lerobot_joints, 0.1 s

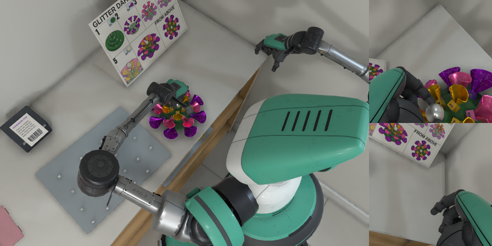R joints 104 103 -65 138 -92 80 -143, 385 -331 1033, -1 -1 -100, 100 -1 -1, 52, tips 15 1 125, 15 92 126, 6 43 74, -10 40 66, -22 39 59. L joints 117 36 -111 107 100 -38 -2, 480 -21 890, 2 -1 -100, -35 94 -1, 13, tips 14 -26 124, 15 -63 125, 7 -45 63, -10 -43 56, -22 -41 51. Torso joints 190. Camera 27 384 1938, 31 -32 -89, -59 -80 8
{"right_j1.pos": 103.8, "right_j2.pos": 102.8, "right_j3.pos": -65.3, "right_j4.pos": 137.6, "right_j5.pos": -91.8, "right_j6.pos": 79.6, "right_j7.pos": -143.4, "right_grip.pos": 54, "right_thumb_x.pos": 14.6, "right_thumb_y.pos": 1.2, "right_thumb_z.pos": 124.8, "right_index_x.pos": 15.0, "right_index_y.pos": 92.2, "right_index_z.pos": 125.9, "right_middle_x.pos": 6.2, "right_middle_y.pos": 43.5, "right_middle_z.pos": 74.5, "right_ring_x.pos": -9.8, "right_ring_y.pos": 40.2, "right_ring_z.pos": 65.9, "right_little_x.pos": -21.5, "right_little_y.pos": 39.3, "right_little_z.pos": 59.5, "left_j1.pos": 116.6, "left_j2.pos": 35.6, "left_j3.pos": -110.8, "left_j4.pos": 107.2, "left_j5.pos": 99.7, "left_j6.pos": -37.7, "left_j7.pos": -2.0, "left_grip.pos": 14, "left_thumb_x.pos": 14.1, "left_thumb_y.pos": -25.7, "left_thumb_z.pos": 123.8, "left_index_x.pos": 15.5, "left_index_y.pos": -62.7, "left_index_z.pos": 124.9, "left_middle_x.pos": 6.6, "left_middle_y.pos": -45.1, "left_middle_z.pos": 63.0, "left_ring_x.pos": -9.9, "left_ring_y.pos": -42.8, "left_ring_z.pos": 55.9, "left_little_x.pos": -21.8, "left_little_y.pos": -41.4, "left_little_z.pos": 50.6, "t1.pos": 190.1}

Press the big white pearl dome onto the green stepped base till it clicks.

{"right_j1.pos": 103.9, "right_j2.pos": 102.6, "right_j3.pos": -65.1, "right_j4.pos": 137.4, "right_j5.pos": -91.7, "right_j6.pos": 79.8, "right_j7.pos": -143.4, "right_grip.pos": 54, "right_thumb_x.pos": 15.3, "right_thumb_y.pos": 1.0, "right_thumb_z.pos": 124.1, "right_index_x.pos": 14.9, "right_index_y.pos": 92.3, "right_index_z.pos": 125.9, "right_middle_x.pos": 6.3, "right_middle_y.pos": 43.5, "right_middle_z.pos": 74.6, "right_ring_x.pos": -9.9, "right_ring_y.pos": 40.3, "right_ring_z.pos": 66.4, "right_little_x.pos": -21.2, "right_little_y.pos": 39.1, "right_little_z.pos": 59.9, "left_j1.pos": 115.5, "left_j2.pos": 35.2, "left_j3.pos": -112.1, "left_j4.pos": 106.8, "left_j5.pos": 99.1, "left_j6.pos": -36.7, "left_j7.pos": -2.6, "left_grip.pos": 0, "left_thumb_x.pos": 17.1, "left_thumb_y.pos": -46.8, "left_thumb_z.pos": 118.1, "left_index_x.pos": 18.8, "left_index_y.pos": -43.2, "left_index_z.pos": 117.7, "left_middle_x.pos": 6.6, "left_middle_y.pos": -44.4, "left_middle_z.pos": 63.8, "left_ring_x.pos": -10.0, "left_ring_y.pos": -43.1, "left_ring_z.pos": 55.8, "left_little_x.pos": -21.0, "left_little_y.pos": -40.7, "left_little_z.pos": 51.1, "t1.pos": 189.3}
